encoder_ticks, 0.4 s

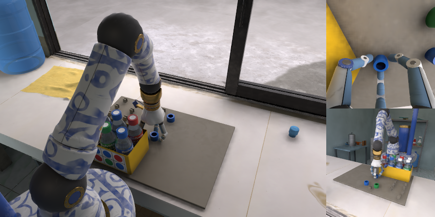R joints -4 39 18 110 -20 34 63, 475 138 27, 0 0 -100, 88 -48 0, 42, tips 0 -28 146, 25 14 146, -25 15 146. Torso joints 589. Base. Camera -18 -388 748, 56 54 -63, 67 -74 -3
1999,2491,2247,3303,1824,2430,2766,42,0,-28,146,25,14,146,-25,15,146,589,0,0,2048

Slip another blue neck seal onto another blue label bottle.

1997,2495,2245,3302,1822,2426,2767,29,0,-21,146,18,10,147,-21,12,146,589,0,0,2048
